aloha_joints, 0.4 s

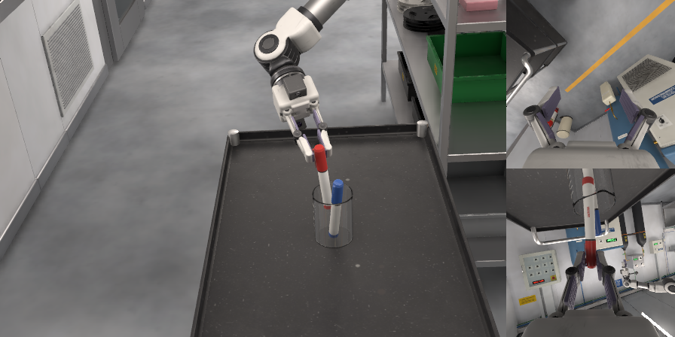R joints 133 53 72 30 -69 -111, 597 -473 1032, 38 80 -46, -86 49 14, 19. L joints 134 0 51 0 -83 0, 680 247 1177, 0 0 -100, 0 100 0, 96. Torso joints 653. Camera 1316 248 1613, -54 -67 -51, -74 66 -8
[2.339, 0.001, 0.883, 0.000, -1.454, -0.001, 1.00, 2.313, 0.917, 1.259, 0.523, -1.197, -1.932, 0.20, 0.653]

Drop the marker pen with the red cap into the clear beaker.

[2.339, 0.002, 0.883, 0.000, -1.454, -0.001, 1.00, 2.216, 0.922, 1.248, 0.576, -1.190, -2.026, 0.01, 0.653]
